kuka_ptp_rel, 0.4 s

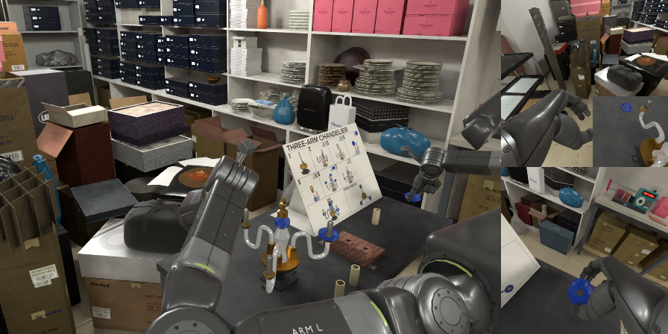R joints 110 63 -114 82 55 -66 111, 604 -523 72, 31 9 -95, 27 -96 0, 49, tips 15 13 125, 24 77 125, 6 77 126, -9 41 58, -21 41 52. L joints 147 84 -116 124 75 -71 88, 476 341 252, 30 -41 -86, -81 -58 0, 24, tips 15 -28 124, 24 -66 125, 6 -66 125, -10 -40 66, -22 -39 60. Torso joints 199. Base. Camera -192 635 666, 81 -47 -36, -50 -87 1

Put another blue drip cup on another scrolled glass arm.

R: PTP_REL {A1 6.21, A2 2.82, A3 4.48, A4 14.41, A5 0.84, A6 -10.66, A7 -0.98}
R: GRIP(34.2)
R: SET_ring({ring_x -0.9, ring_y 1.6, ring_z -1.3})
L: PTP_REL {A1 -0.02, A2 -0.07, A3 -0.01, A4 -0.06, A5 0.01, A6 0.03, A7 0.00}
L: GRIP(23.8)
